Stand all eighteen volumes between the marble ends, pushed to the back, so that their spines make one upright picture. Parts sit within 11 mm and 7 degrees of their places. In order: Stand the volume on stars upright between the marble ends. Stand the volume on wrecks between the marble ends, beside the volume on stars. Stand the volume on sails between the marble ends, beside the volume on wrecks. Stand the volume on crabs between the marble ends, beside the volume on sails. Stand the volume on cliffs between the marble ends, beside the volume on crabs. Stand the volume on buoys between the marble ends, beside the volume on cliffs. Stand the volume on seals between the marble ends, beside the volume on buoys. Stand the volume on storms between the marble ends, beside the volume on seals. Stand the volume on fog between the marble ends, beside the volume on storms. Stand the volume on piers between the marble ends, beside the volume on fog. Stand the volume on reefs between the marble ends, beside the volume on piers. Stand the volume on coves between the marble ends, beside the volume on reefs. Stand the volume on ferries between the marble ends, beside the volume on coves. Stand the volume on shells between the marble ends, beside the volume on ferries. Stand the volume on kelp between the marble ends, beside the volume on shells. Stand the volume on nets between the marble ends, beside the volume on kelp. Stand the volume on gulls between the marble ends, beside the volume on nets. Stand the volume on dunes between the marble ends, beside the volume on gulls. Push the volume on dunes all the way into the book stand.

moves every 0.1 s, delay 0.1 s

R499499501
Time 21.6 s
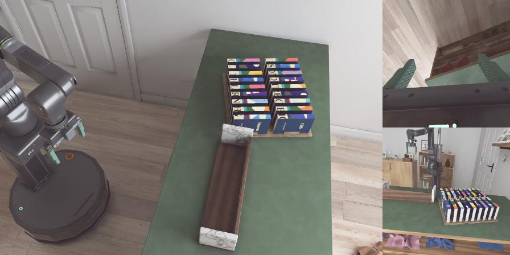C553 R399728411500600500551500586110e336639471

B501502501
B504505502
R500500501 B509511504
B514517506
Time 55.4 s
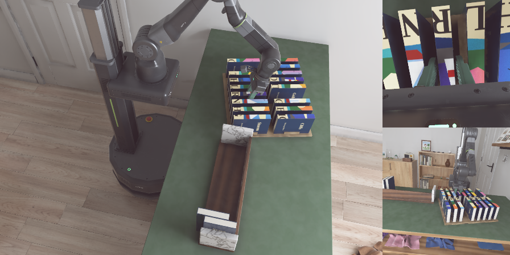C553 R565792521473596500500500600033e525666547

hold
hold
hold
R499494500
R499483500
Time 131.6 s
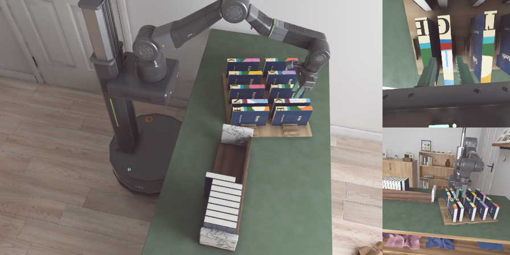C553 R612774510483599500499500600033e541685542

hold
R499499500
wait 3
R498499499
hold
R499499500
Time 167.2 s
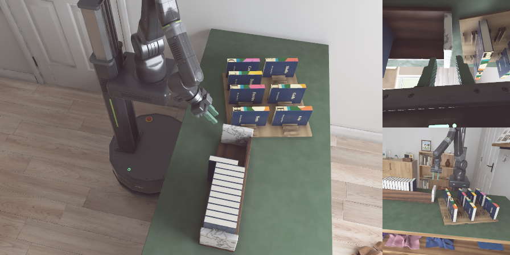C553 R525772477559579487514506599033e473643528

R519501551502499513500
R519501551502498513500
R518501550501498513500
R518501550501499513500
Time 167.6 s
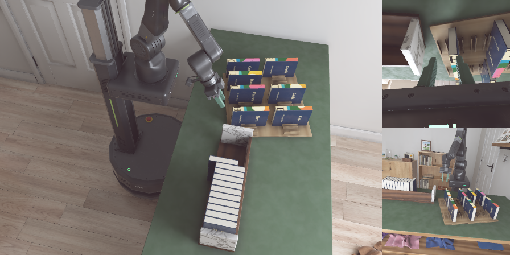C553 R534773499543590491510505599033e478641543

R519501551502499514500
R520501551502499515500
R521502550502499515500
R521502550502498516500
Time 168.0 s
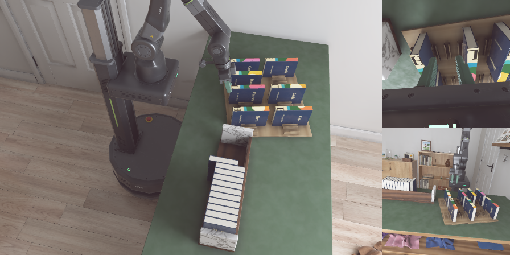C553 R543773521523597493507505600033e484641553

R521502550503498517500
R521502550503498517500
R522502550503498518500
R521501551503499517500
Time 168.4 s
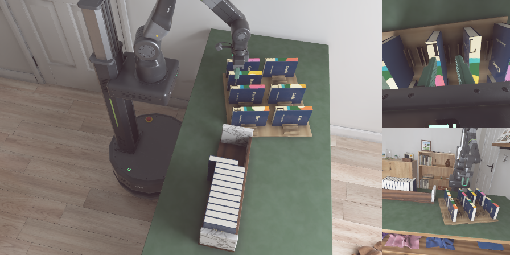C553 R552774542500600496503504600033e495645561

R519500552503499514500
R516499551503499511500
R514498550502499508500
R510497541502500506500
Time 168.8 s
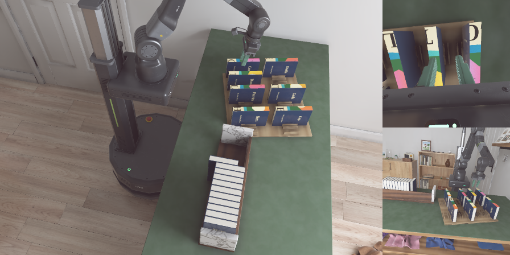C553 R561774564479598498500502600033e508652570

R505498526
R502499511501500501500
R500499503
R500499500501500500500
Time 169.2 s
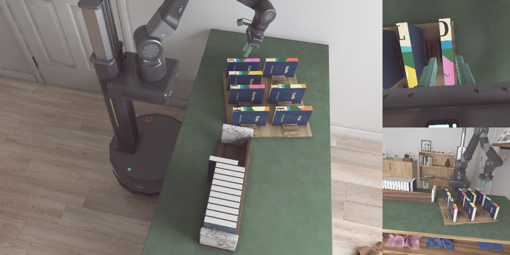C553 R565774577473596499499501600033e511655576

hold
hold
hold
R498499499
R497499498
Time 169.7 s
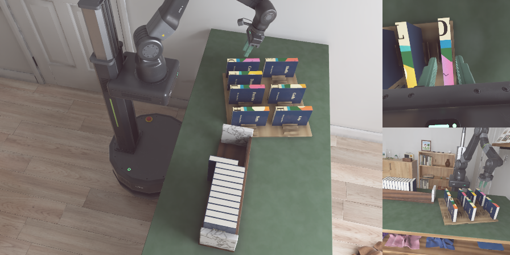C553 R565774577473596500499500600033e512655576

hold
hold
hold
R499513499500500501500
R499527500
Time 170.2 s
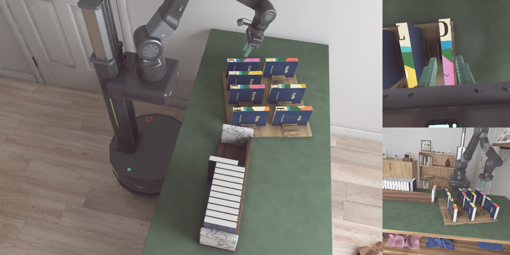C553 R564774577473596500499500600033e511655576

R499533500
R499530500
R499524499
R499518499
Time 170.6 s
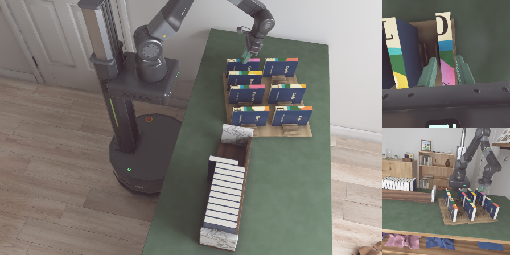C553 R565786577472596500499500600033e519661578

R499509499
hold
hold
R499499500500500500467
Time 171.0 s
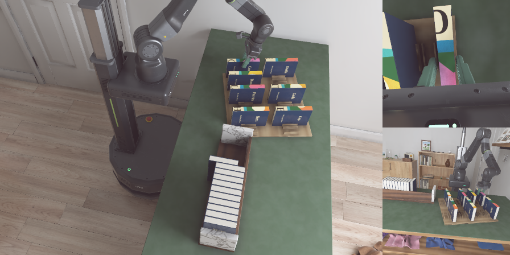C553 R565791577472596500499500600033e522664578

hold
hold
hold
hold
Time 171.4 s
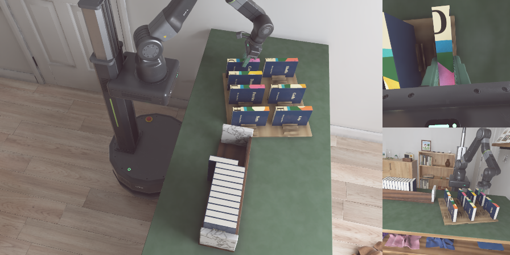C553 R565791577472596500499500600024e522664578

hold
R499498499
R499488499
R499476499
R499460499500500499500
R499449498
R498445495500501498500
